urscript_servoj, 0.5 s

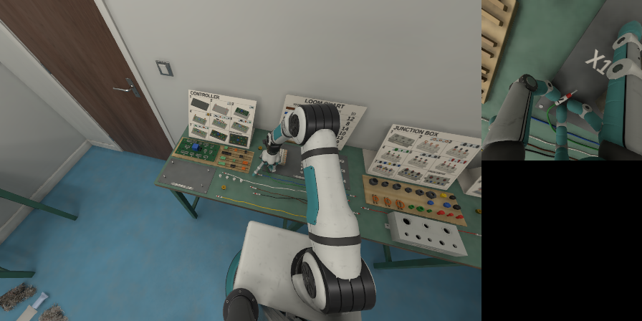R joints -19 59 90 0 30 130, 594 182 858, 0 0 -100, -35 -94 0, 17, tips 0 -17 133, 111 -36 131, 10 13 133, -10 13 133, -112 -37 130. Torso joints 827. Base. Camera 12 206 1760, 53 14 -83, 25 -97 0
servoj([-0.3278, 1.0353, 1.5780, -0.0020, 0.5227, 2.2617])
rq_move(227)
set_thumb([0.000, -0.017, 0.133])
set_index([0.111, -0.036, 0.131])
set_middle([0.010, 0.013, 0.133])
set_ring([-0.010, 0.013, 0.133])
set_little([-0.112, -0.037, 0.130])
set_torso([0.827])
set_base([0.000, 0.000, 0.0000])

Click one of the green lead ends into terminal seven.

servoj([-0.3276, 1.0375, 1.5768, -0.0020, 0.5212, 2.2614])
rq_move(244)
set_thumb([0.000, -0.012, 0.133])
set_index([0.112, -0.037, 0.130])
set_middle([0.007, 0.009, 0.133])
set_ring([-0.007, 0.009, 0.133])
set_little([-0.113, -0.037, 0.129])
set_base([0.000, 0.000, 0.0002])
